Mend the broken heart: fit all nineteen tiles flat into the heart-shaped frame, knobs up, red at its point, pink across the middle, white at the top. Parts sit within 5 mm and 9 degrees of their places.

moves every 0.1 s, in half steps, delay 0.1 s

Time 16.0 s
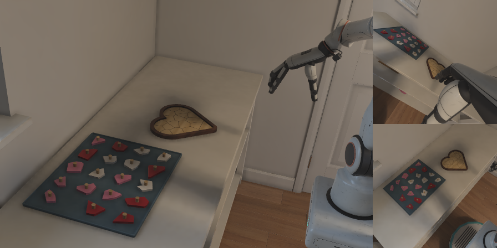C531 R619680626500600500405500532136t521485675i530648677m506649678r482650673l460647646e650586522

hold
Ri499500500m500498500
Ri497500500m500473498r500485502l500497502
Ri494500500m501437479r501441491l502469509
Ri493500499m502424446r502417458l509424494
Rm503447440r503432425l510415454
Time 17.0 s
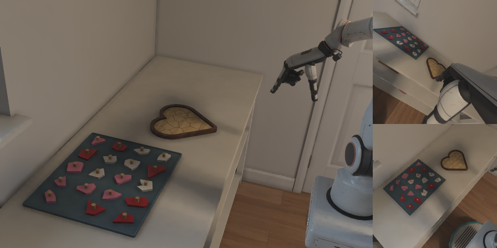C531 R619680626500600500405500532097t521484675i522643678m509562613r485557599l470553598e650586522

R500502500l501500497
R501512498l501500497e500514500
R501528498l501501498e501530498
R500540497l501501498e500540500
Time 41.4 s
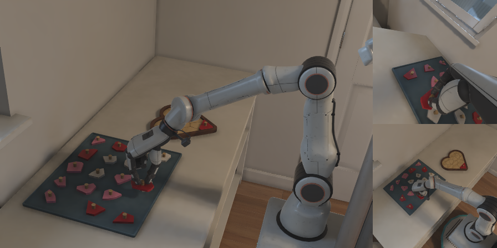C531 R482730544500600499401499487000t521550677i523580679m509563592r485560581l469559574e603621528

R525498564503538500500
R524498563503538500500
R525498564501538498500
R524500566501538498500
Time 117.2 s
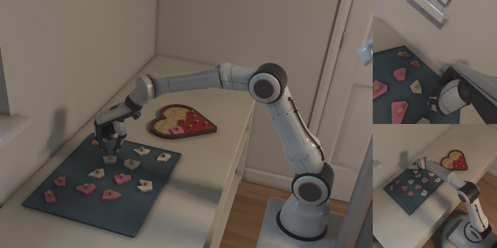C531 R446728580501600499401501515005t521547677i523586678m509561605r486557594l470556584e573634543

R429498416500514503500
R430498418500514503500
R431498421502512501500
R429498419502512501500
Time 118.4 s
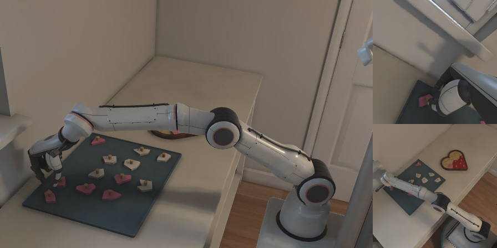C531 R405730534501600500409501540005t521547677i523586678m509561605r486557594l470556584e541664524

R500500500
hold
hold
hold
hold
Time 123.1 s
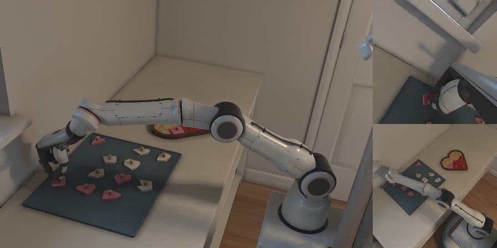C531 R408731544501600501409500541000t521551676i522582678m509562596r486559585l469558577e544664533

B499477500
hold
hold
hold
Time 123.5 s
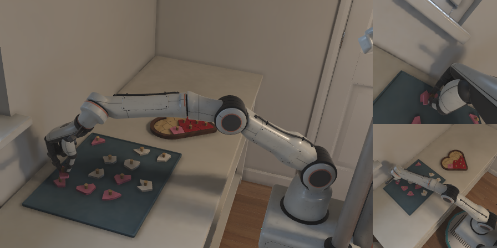C531 R412730554500600500409500541000t521551676i522582678m509562596r486559585l469558577e548664544

hold
hold
hold
hold
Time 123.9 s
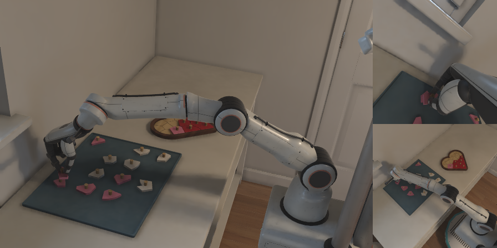C531 R412731553500600500409500541000t521551676i522582678m509562596r486559585l469558577e548664543

R511498512
R521498528500498500500
R538496551500494500500
R551496570499494502500
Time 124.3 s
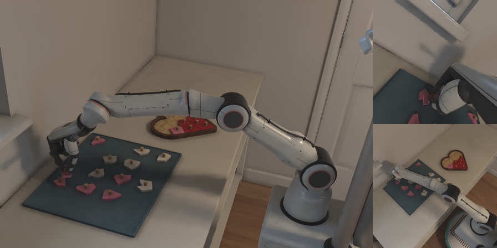C531 R415731557500600500408500540000t521551676i522582678m509562596r486559585l469558577e550661544

R561496583499492502500
R564496586498492499500
R564498586498492499500t500504499r500500501
R565498588500492500500t500505499i501496499m500500499r500501500
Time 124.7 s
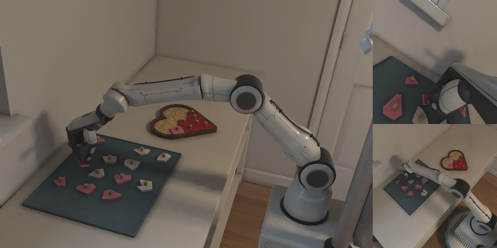C531 R427730575500600500406500534000t521551676i522582678m509562596r486559585l469558577e560648551

R565498589500492500500t500506499i501495499m500500498r500501499l501500499
R565496589498492499500i501494499m500501497r500501497l501500498
R565498589498492499500m500501497l501501498
R564498586500492500500r500501498l500501498
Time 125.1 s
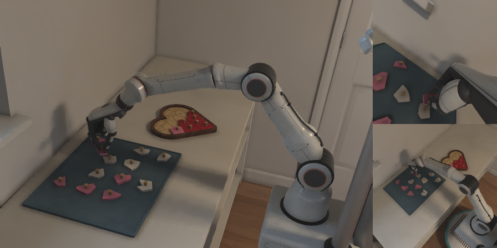C531 R441730594500600499404500528000t521551677i523582678m509563594r486559584l469558576e569641559

R566498587500492500500m500500498
R566496587500492497500
R564498586500492497500
R563498587500492500500
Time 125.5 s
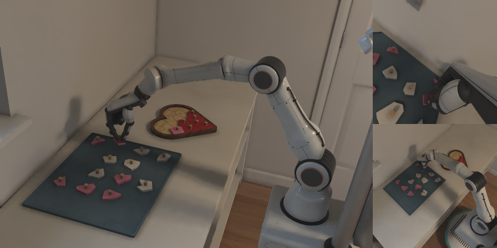C531 R453730611500600499403500523000t521551677i523582678m509563592r486560582l469559574e576637566

R564498586500492500500
R564498586498492499500
R563498584498492499500
R564498586501492498500
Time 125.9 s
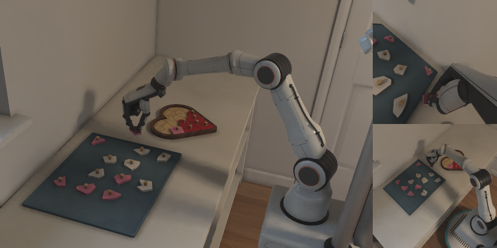C531 R469730633500600498401500516000t521551677i523582678m509563592r486560582l469559574e582637573

R564498586501492498500
R563498584500492500500
R563500584498492499500
R564498586500492500500
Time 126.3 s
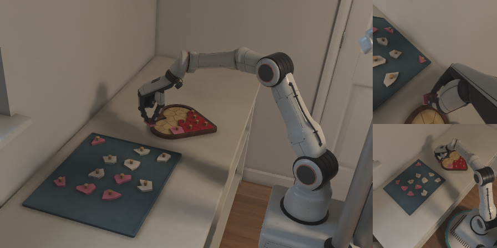C531 R482730652500600499400500509000t521551677i523582678m509563592r486560582l469559574e585639582

R564498586500492500500
R564498586500492500500
R564500586498492499500
R563498584498494499500t501507498r499500499
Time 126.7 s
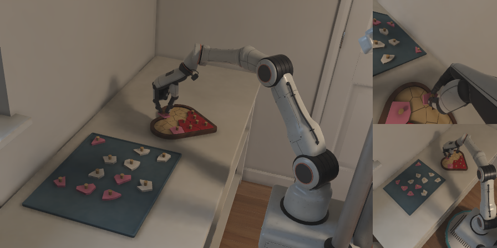C531 R496730671499600498400500503000t521551677i523582678m509563592r486560582l469559574e588644592

R563498584501494498500
R563498584501492498500
R563500582500492500500
R559504576500492500500
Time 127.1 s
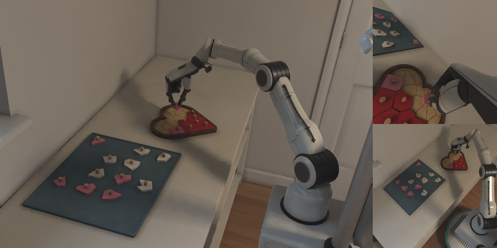C531 R510730690500600498400500497000t521551677i523582678m509563592r485560582l469559574e590655605

R548516562500494500500
R533526542500496500500
R518528522
R506524505
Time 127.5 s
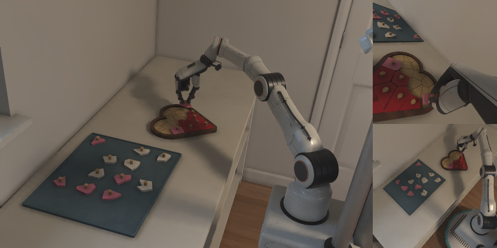C531 R519734703500600497400499493000t521551677i523582678m509563592r485560582l469559574e593671616

R500512497
hold
hold
hold
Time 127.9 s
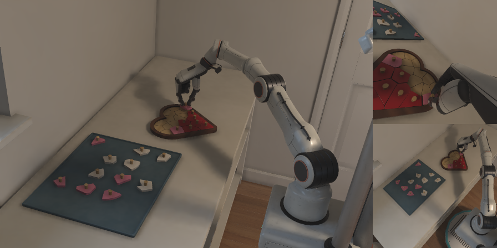C531 R519737703500600498400500493000t521551677i523582678m509563592r485560582l469559574e593673617

hold
hold
R500498497
R499498494
R499498494
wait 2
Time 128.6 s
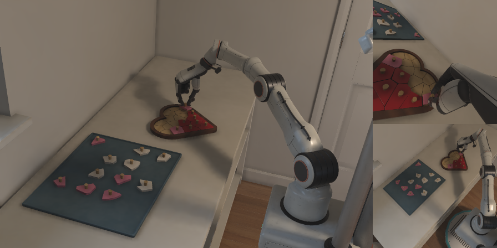C531 R519737703500600498400500493000t521551677i523582678m509563592r485560582l469559574e593672617

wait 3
R498500499
R496502499502498501500
R498504499
R501506498
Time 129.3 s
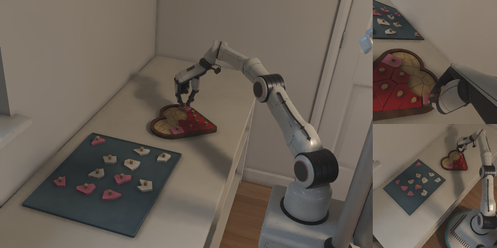C531 R518738703499600498400499492000t521551677i523582678m509563592r485560582l469559574e592673617

R503508497
R503510497
R503506500
R504502501
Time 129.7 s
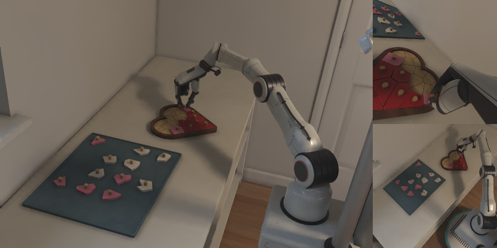C531 R518740703499600498400499492000t521551677i523582678m509563592r485560582l469559574e592672617

R507500501
R507500501
hold
hold
